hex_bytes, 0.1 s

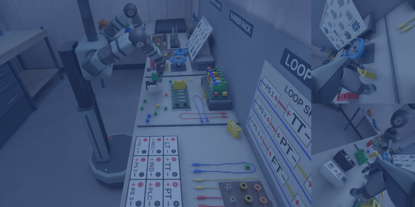R -18 678 1226, 0 100 0, -4 0 100, 34, tips 13 7 104, 13 72 106, 5 36 62, -8 33 55. L -2 685 1500, 0 100 0, -76 0 -65, 33, tips 13 -8 105, 13 -71 105, 5 -36 63, -8 -34 56. Base. Camera 796, -4 59 80, 100 7 0

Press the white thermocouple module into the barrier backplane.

8A07FD80B8017FA7ED926800800800800800800800800800800800800800800800800800800987800800800800800800800800800800800800800800800
